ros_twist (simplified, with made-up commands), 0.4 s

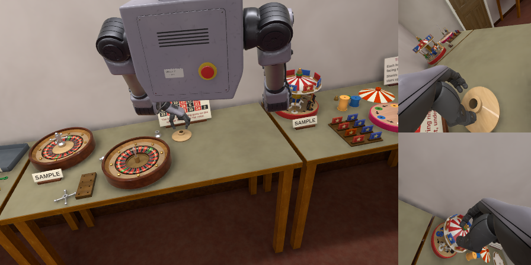R 532 -329 439, 15 -14 -98, 99 -3 16, 10, tips 15 29 124, 22 64 126, 5 44 74, -11 40 66, -27 38 59. L 491 194 68, 0 -2 -100, -8 100 -2, 54, tips 15 -12 125, 24 -81 126, 5 -81 125, -11 -40 66, -27 -38 59. Base. Camera -729 -121 879, 81 14 -57, 10 -99 -10

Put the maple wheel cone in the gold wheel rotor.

right_twist: {linear: {x: 0.000, y: 0.000, z: 0.000}, angular: {x: 0.00, y: 0.00, z: 0.00}}
right_gripper: {position: 0.010}
right_thumb: {thumb_x: 0.000, thumb_y: 0.000, thumb_z: 0.000}
right_index: {index_x: 0.000, index_y: 0.000, index_z: 0.000}
right_middle: {middle_x: 0.000, middle_y: 0.000, middle_z: 0.000}
right_ring: {ring_x: 0.000, ring_y: 0.000, ring_z: 0.000}
right_little: {little_x: 0.000, little_y: 0.000, little_z: 0.000}
left_twist: {linear: {x: -0.003, y: 0.001, z: -0.063}, angular: {x: 0.00, y: 0.00, z: 0.02}}
left_gripper: {position: 0.054}
left_thumb: {thumb_x: 0.000, thumb_y: 0.000, thumb_z: 0.000}
left_index: {index_x: 0.000, index_y: 0.000, index_z: 0.000}
left_middle: {middle_x: 0.000, middle_y: 0.000, middle_z: 0.000}
left_ring: {ring_x: 0.000, ring_y: 0.000, ring_z: 0.000}
left_little: {little_x: 0.000, little_y: 0.000, little_z: 0.000}
cmd_vel: {linear: {x: 0.000, y: 0.000}, angular: {z: 0.000}}
